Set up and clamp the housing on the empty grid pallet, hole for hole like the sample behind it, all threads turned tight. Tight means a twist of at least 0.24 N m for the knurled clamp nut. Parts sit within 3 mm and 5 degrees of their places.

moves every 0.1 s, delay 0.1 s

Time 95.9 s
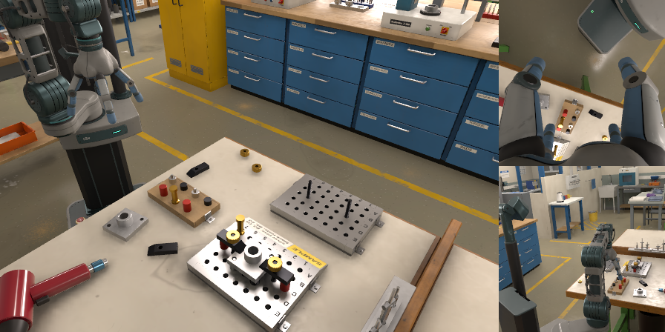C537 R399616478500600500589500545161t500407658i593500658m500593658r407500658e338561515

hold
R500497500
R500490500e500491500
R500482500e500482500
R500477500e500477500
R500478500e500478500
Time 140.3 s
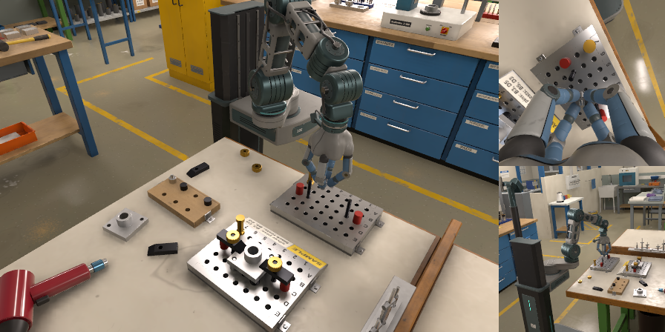C537 R557649431499600500588501452015t500482656i517500657m500516657r483500656e528553489

R532522496499505499500
R514522498499503499500
R502518500500502499500
R500512500
R500506500t500517491i473501483m500471480r525501484
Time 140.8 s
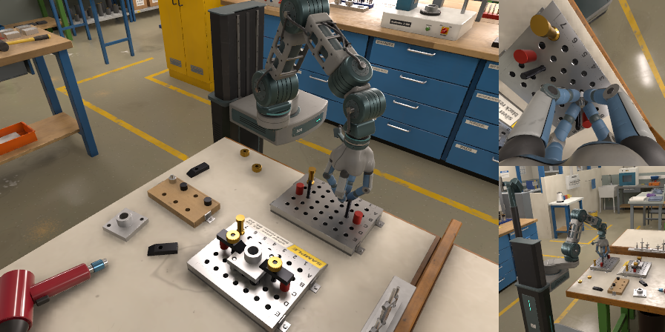C537 R566659430500600501585501447015t500482656i517500657m500516657r483500656e535556483

Rt500513494i478501488m500476486r519501489
Ri478501488r519501489
Ri478501487m500476485r520501488
Ri478501487r520501489
Ri478501487r520501489
Ri478501487r520501489
Ri478501487r520501489
Ri478501487r520501489
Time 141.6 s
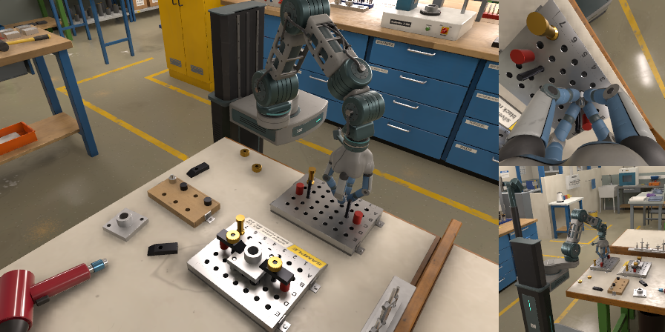C537 R566660430500600500585500447016t500482657i517500657m500516657r483500656e535556483

Ri478502487r520501489
Ri478502487r520502489
R500500500499500499500i478502487r520502489
R499501500498500498500i478502487r520502489
R499503501498500499500i478502487r520502489
R500504500i478502487r520502489
R500504500i478502487r520502489
R500504500i478502487r520502489
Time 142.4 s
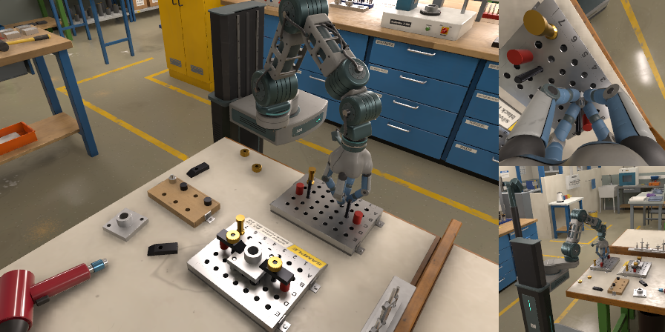C537 R566661430501600498585498447016t500482657i517500657m500516657r483500656e535556483

R499504500i478502487r520502489
R500505500i478502487r520502489
R500505500i478502487r520502489
R500505500i478502487r520502489
R500504500i478502487r519502489
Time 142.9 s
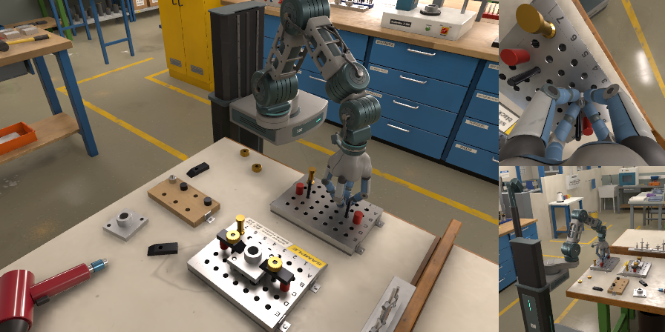C537 R566664430501600498585498447016t500482657i517500657m500516657r483500656e535556482

R500504500i478502487r519502489
Ri478502487r519502489
Ri478502488r520502489
Ri478502488r520502489
Ri478502488r519502489
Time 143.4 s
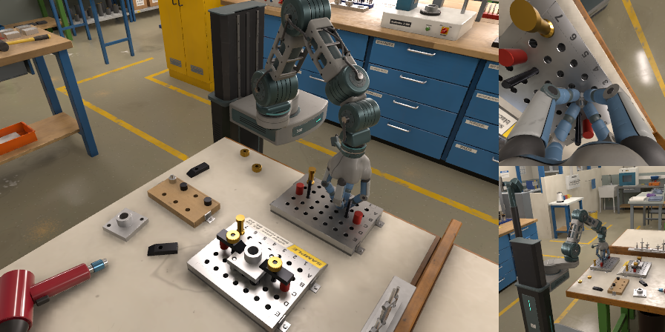C537 R566665430501600498585498447016t500482657i517500657m500516657r483500656e536557481

Rt500511494i482501490m500480488r516501491
Rt500504498i494501497m500493496r506501497
R500499500t500499500i501500500m500501500r499500500
Rt500497500i503500500m500503500r497500500
R500498500t500495500i505500500m500505500r495500500
Rt500494500i507500500m500507500r494500500
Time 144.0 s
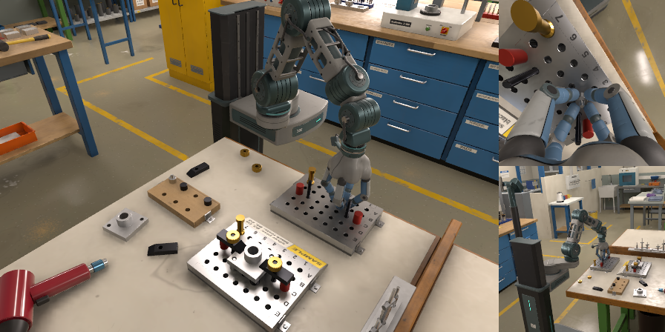C537 R566665430501600498585498447021t500479657i520500657m500519657r480500657e535556482

R500496500
R499488500500499500500
R497478501500498500500i501500500
R487466504500496500500
R475459506501495500500
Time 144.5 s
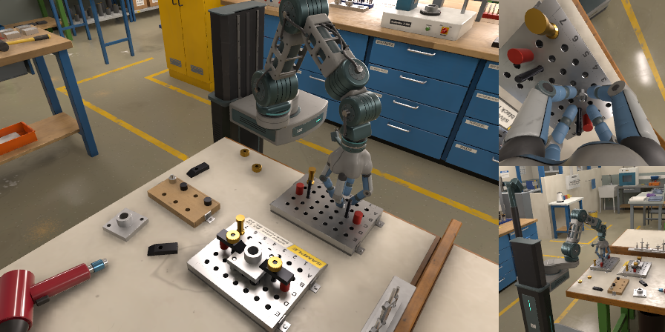C537 R564658430501600498586498449033t500474657i526500657m500525657r475500657e532554487

R459464509501494500500
R448474512501493501500
R441485514501493501500
R439493514500493500500
R438498514500493500500
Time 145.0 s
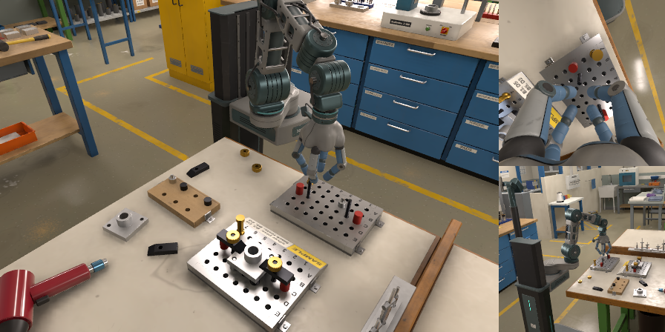C537 R540643436501600498591498459033t500474657i526500657m500526657r475500657e515550501

R438499514501494501500
R438500514501494501500e474500518
R438500514501493501500e475500517
R437499515500493501500
R438500514500494501500
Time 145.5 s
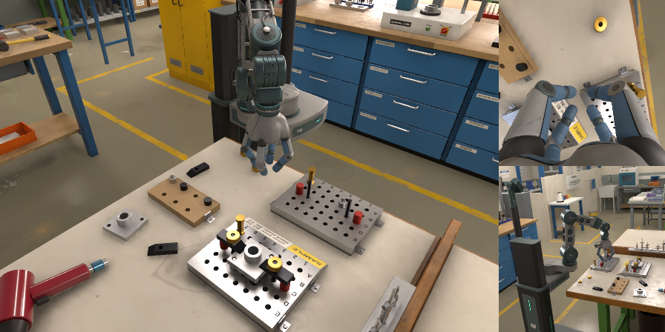C537 R506643443501600499596498471033t500474657i526500657m500526657r475500657e502550511

R439500514500494501500
R438500514501493501500
R439500514500493501500
R439502514500493501500
R439506514500494501500
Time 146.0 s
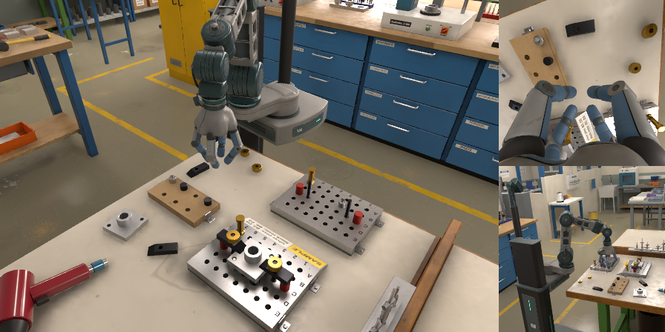C537 R473643450501600499599499483033t500474657i526500657m500526657r475500657e491550515

R440512514500494501500
R446524512500494501500
R455535510500494501500
R473540506500496501500
R488539503500497501500
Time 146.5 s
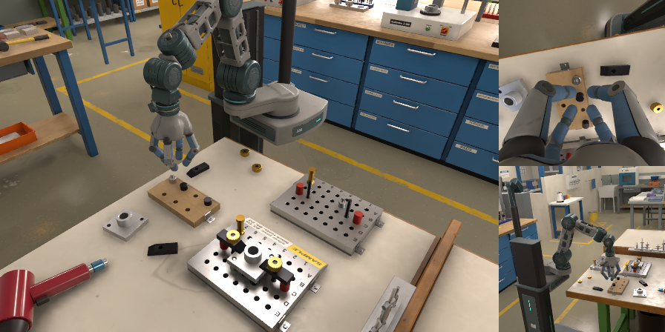C537 R445655457501600500600499494033t500474657i526500657m500526657r475500657e478555509

R498529501
R501518500
R501508499
hold
hold
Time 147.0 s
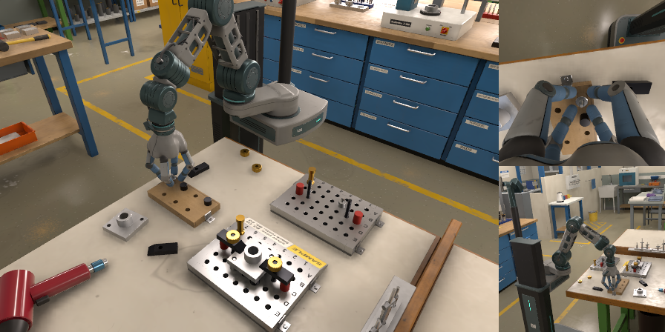C537 R443666457500600500600500496033t500474657i526500657m500526657r475500657e475557505

hold
hold
Rt500505500i495500500m500495500r505500500
Rt500503500i497500499m500498499r502500499
R500501500t500508497i487500495m500487495r512500495
Rt500504501i496500501m500496501r503500501
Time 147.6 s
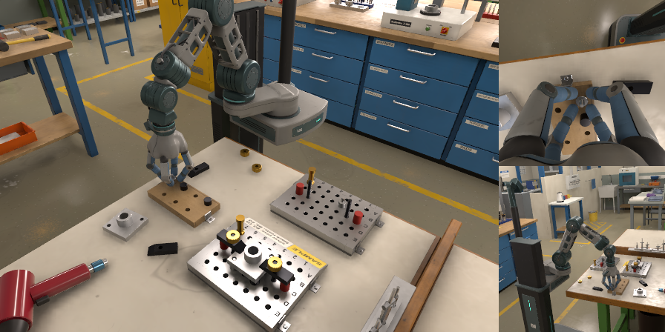C537 R444666457500600500600500496025t500478656i522500656m500521656r479500656e475557505

Ri498500501m500498501
Rt500499500i499500500m500500501r500500501
R501500500t500508495i485500492m500486492r514500492
Rt500516490i475500484m500474483r525500484
R500498500t500518489i472500481m500472481r528500481
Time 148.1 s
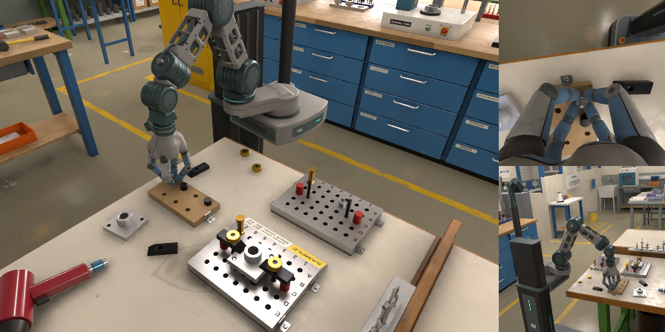C537 R444666457500600500600500496016t500482655i517500656m500517655r482500655e475557505

R500492500t500516490i473500482m500474483r526500483
R500484500
R501474500500501500500t500515491i474500483
R504466499500502500500e509493516
R517462495500504500500
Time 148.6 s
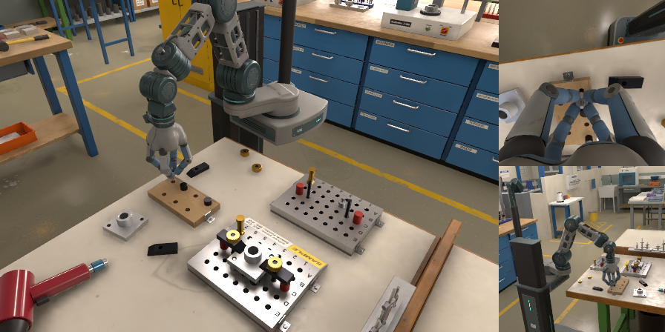C537 R444656457500600500600500495016t500482654i517500655m500517655r483500655e478554509

R533463491500506500500
R547472485500507500500
R555483483500507500500
R559492483501507500500
R561497482501507499500
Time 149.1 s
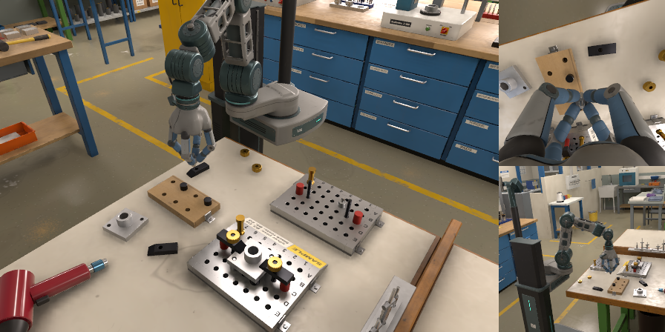C537 R469643450499600500598501482016t500482654i517500655m500517655r483500655e491550513

R561499482500507499500
R560500482500507499500
R560500483500508500500
R560500482500508500500
R560500482500507499500
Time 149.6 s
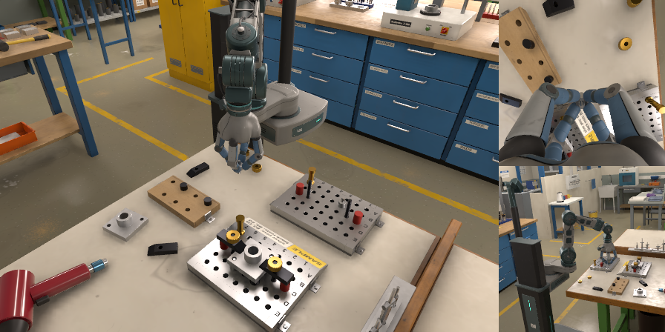C537 R501643441499600500595501469016t500482654i517500655m500517655r483500655e503550507

R559500482500507499500e518501481
R559500482500507500500
R559502483500507500500
R559505483499508499500
R555509484499508499500
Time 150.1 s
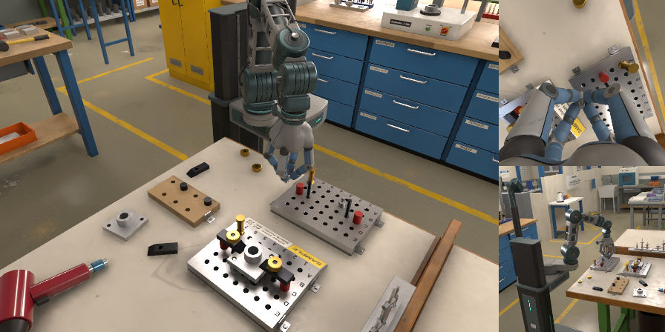C537 R533644432499600500590501456016t500482654i517500655m500517655r483500655e516551496

R539517489500507499500
R522526494500506500500
R508528498499504500500
R502525499499503499500
R500519500
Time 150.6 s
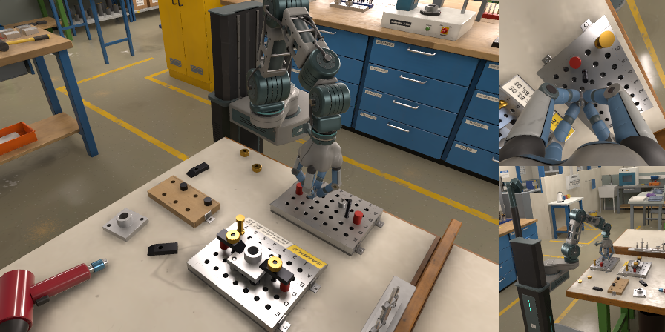C537 R545656428499600500585501447016t500482654i517500655m500517655r483500655e524554486

R499513500
R499506500
hold
Rt500514492i473500482
hold
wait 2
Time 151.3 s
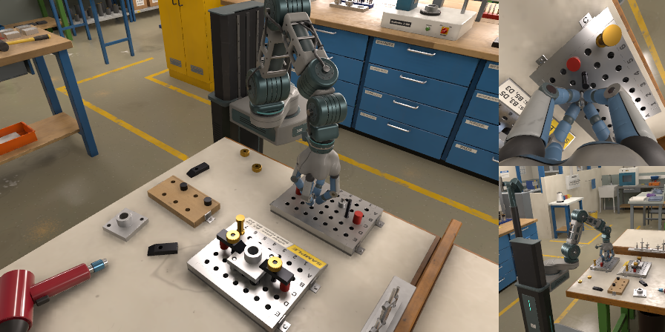C537 R544660428500600500585500447016t500482654i517500655m500517655r483500655e524555485

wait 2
R500500501499500499500
R500501501
R500501500499500499500
R500502500499500499500
R500503500
R500503500
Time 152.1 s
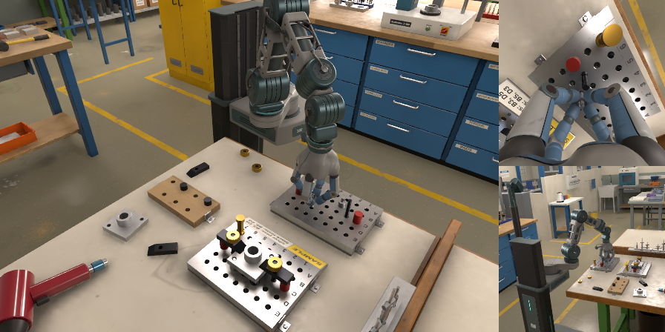C537 R544661428501600498585498447016t500482654i517500655m500517655r483500655e523554485

R500504500
R500505500
R500505500
R500504500
R500504501
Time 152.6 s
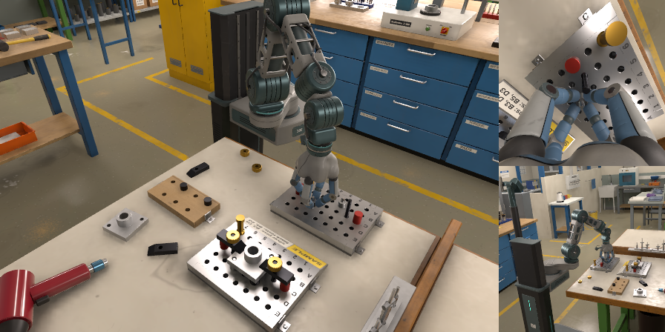C537 R544663428502600498585498447016t500482654i517500655m500517655r483500655e524555484

R500504501
R500505500
R500504500
hold
hold
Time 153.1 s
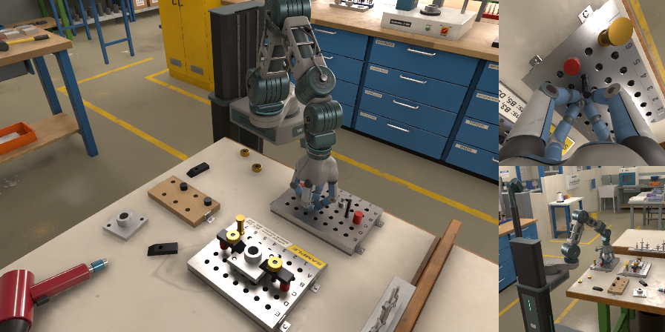C537 R544665428502600498585498447016t500482654i517500655m500517655r483500655e524555483

Rt500511495i479500487m500480488r520500488
R500499501t500504498i493500496m500493496r507500496
R500498501t500499500i501500500m500501500r499500500
R500498500t500497500i503500500m500503500r497500500
R500498500t500497500i503500500m500503500r497500500
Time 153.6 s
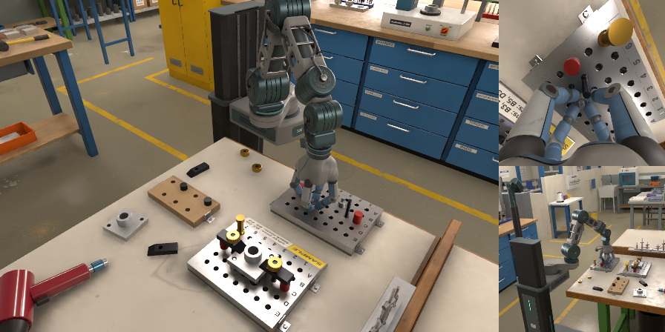C537 R544665428502600498585498447019t500481655i519500656m500518656r481500656e524555483

R500496500
R500488500
R500478500t500499500i503500500m500503500r497500500
R500467500t500497501i505500501m500505501r496500501
R496461501t500496502i505500502m500505502r495500502
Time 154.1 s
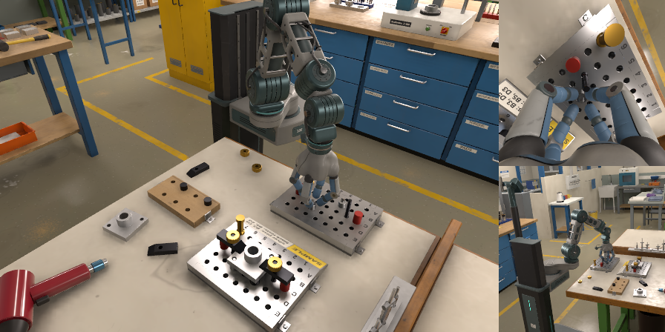C537 R544658428502600498585497447025t500478655i522500655m500522655r478500655e523553488

R481464501t500496502i504500502m500504502
R463473502m500503501
R448483503t500498501e473498515
R441491504i501500500r499500500
R439497505501500501500
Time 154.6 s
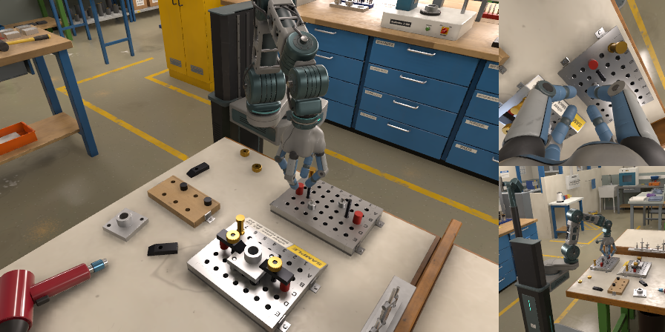C537 R528643429502600498585497447035t500473657i526500657m500527657r474500657e512551497

R439499505i501500500r499500500
R439500504501501501500
R437502504
R439507504501500501500
R442513505
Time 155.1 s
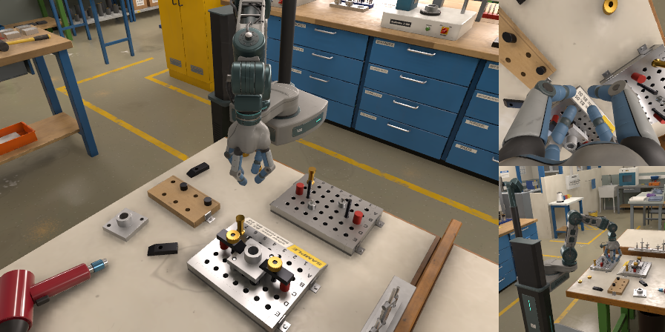C537 R494644431501600499584499447035t500473658i527500657m500527657r473500657e500552498

R448525504
R457536503
R474540501500501501500
R489537501
R498528501500500501500
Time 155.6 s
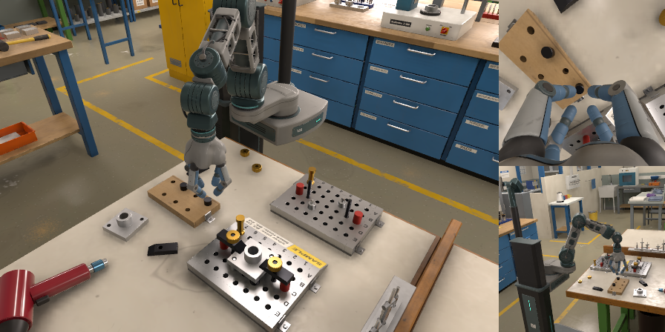C537 R473659433501600500584500446035t500473658i527500657m500527657r473500657e490557491

R500517500
R501508500500500501500
hold
hold
hold
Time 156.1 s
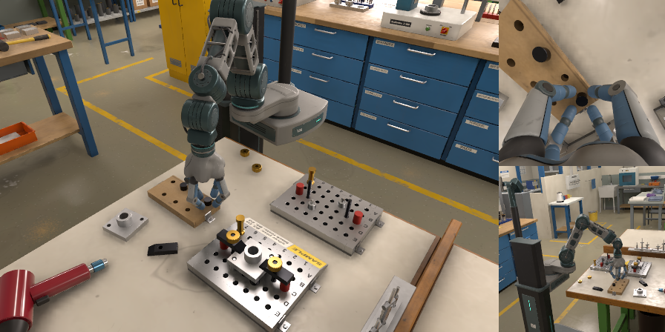C537 R472666433500600500584501446035t500473658i527500657m500527657r473500657e490558488

Rt500506500i494500500m500495500r506500500
Rt500504499i497500499m500497499r503500499
Rt500509496i486500494m500487494r514500494
Rt500505500i495500500m500496500r504500500
Rt500502501i498500501m500493501
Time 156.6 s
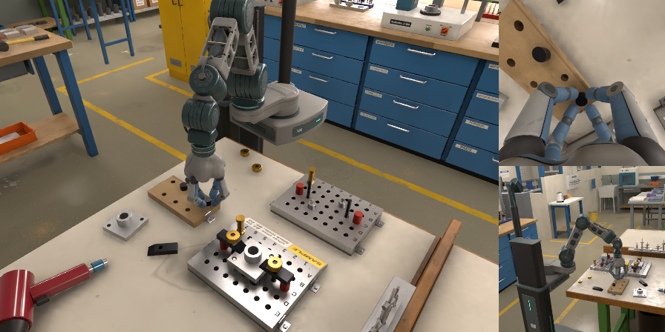C537 R473666433499600500584501446020t500480656i519500655m500519654r481500655e490558488

Rt500498501i502500501m500503502r498500501
R500501500t500506495i488500493m500489494r512500494
Rt500515490i476500485m500478485r524500485
R500499500t500521489i469500481m500471481r530500481
R501492500t500519491i471500483m500473483r529500482
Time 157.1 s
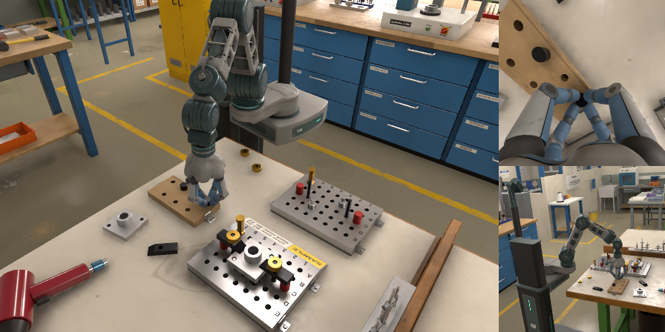C537 R472666433499600500584501446016t500482654i517500655m500517655r483500655e490558488

R502483500i472500483
R506475499
R515471497t500518490
R533474494e514493510
R550480491
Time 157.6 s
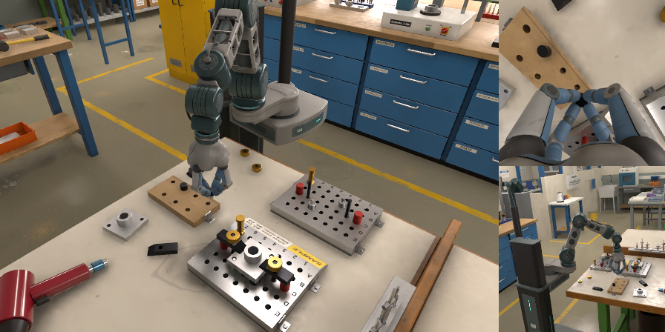C537 R480654432499600500584500446015t500483655i517500655m500517655r483500655e495554494

R559487489
R562493488
R562498489
R562500489
R562500489
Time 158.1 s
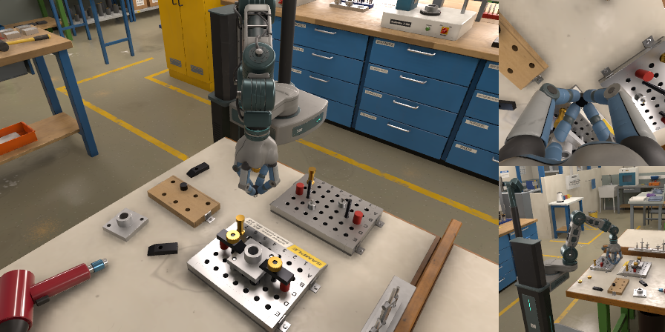C537 R512650426499600500584501446015t500483655i517500655m500517655r483500655e509553491

R562500489
R562501489
R562502489
R560505489
R554509490499499499500
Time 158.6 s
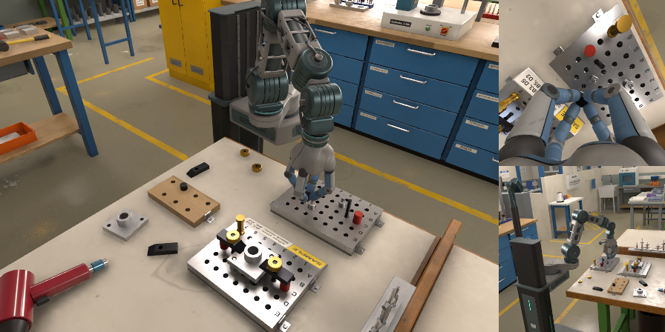C537 R545652421499600501584501446015t500483655i517500655m500517655r483500655e525555482

R538514493
R520518497
R507516499
R501512500
R500506500
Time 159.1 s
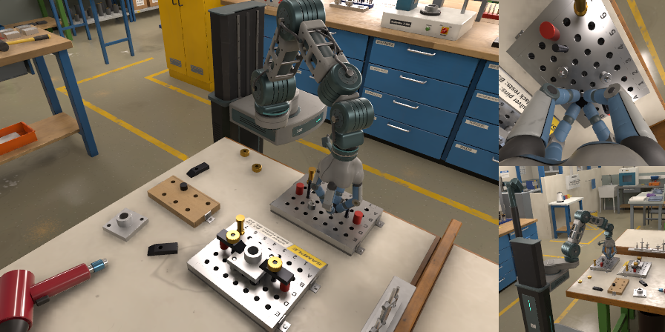C537 R556659419500600500585500447015t500483655i517500655m500517655r483500655e532558477

hold
hold
Ri471500482m500474484
hold
hold
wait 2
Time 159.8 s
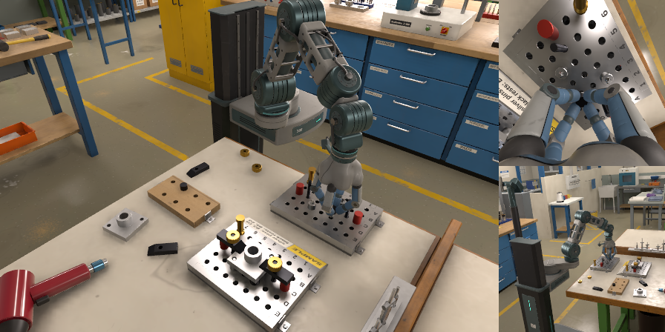C537 R556660419500600500585500447015t500483655i517500655m500517655r483500655e532559477

R500500499
R499502499
R499503500
R500504500
R500504500
R500505500
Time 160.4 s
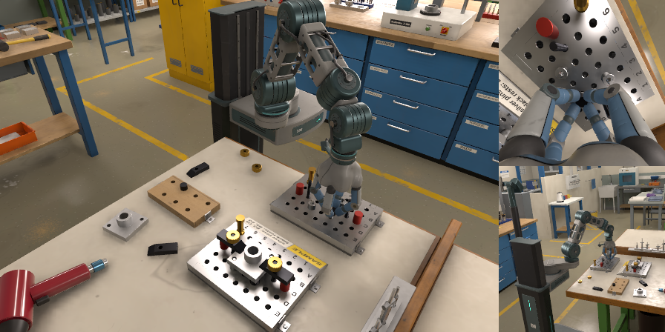C537 R556661418500600500585500447015t500483655i517500655m500517655r483500655e532559476

R500505500
R500505500i471501481
R500504500
R500504500
R500504500
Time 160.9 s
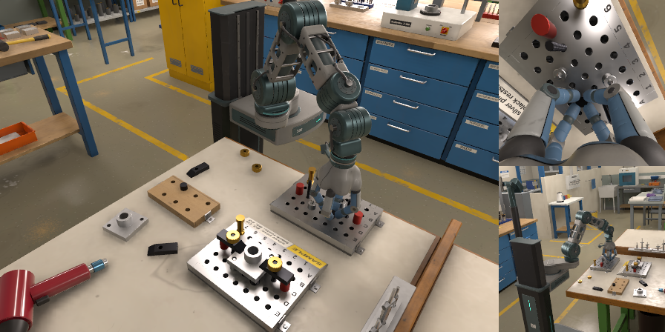C537 R556664418500600500585500447015t500483655i517500655m500517655r483500655e533560475

R500504500
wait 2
Rt500514493i477501486m500480489r522501487
R500500500t500505498i492500496m500493497r508500496
R500499500t500499500i501500500m500501500r499500500
R500499500t500497500i503500500m500503500r497500500
R500498500t500497500i503500500m500503500r497500500
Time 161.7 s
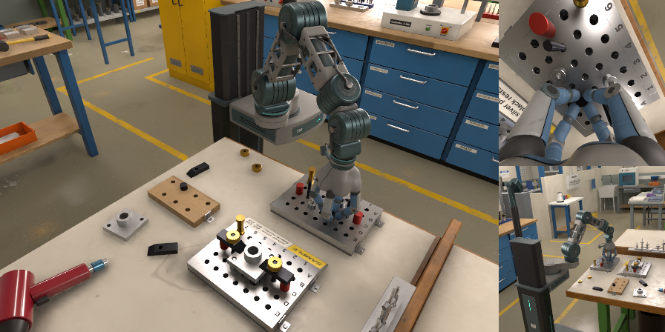C537 R556665418500600500585500447019t500481656i519500656m500519656r481500656e533560475

R500496500
R500488500
R498480501t500497501i503500501m500503501r497500501
R486474504t500496501i504500501m500504501r496500501e485493514
R472473509i504500501m500504501
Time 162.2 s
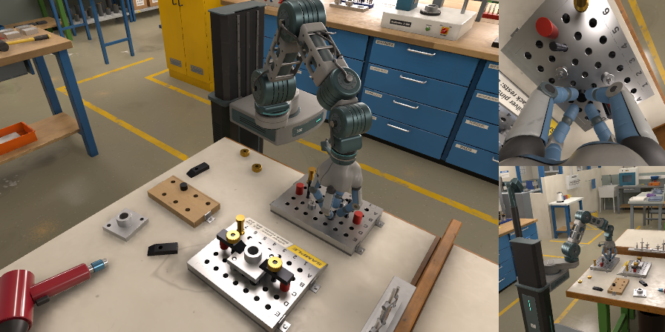C537 R555658419500600500585500447025t500477656i522500656m500522656r478500656e530558478

R456479513t500497501i503500501m500503501r497500501
R448487516i502500501m500502501r498500501
R443494517m500502501
R441497518
R442499518i501500500
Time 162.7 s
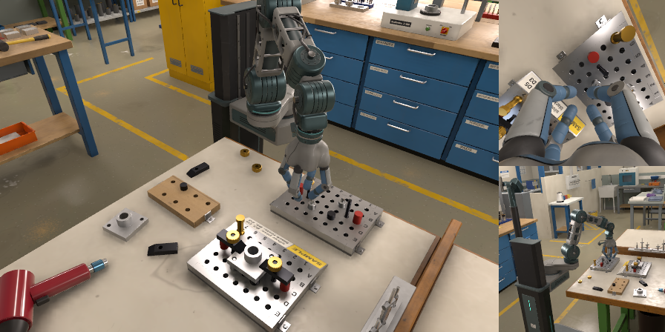C537 R530650426500600499585499447033t500474657i525500657m500526657r474500657e514553491

R443500518
R443500518
R442500517501501501500
R442500517
R442500517
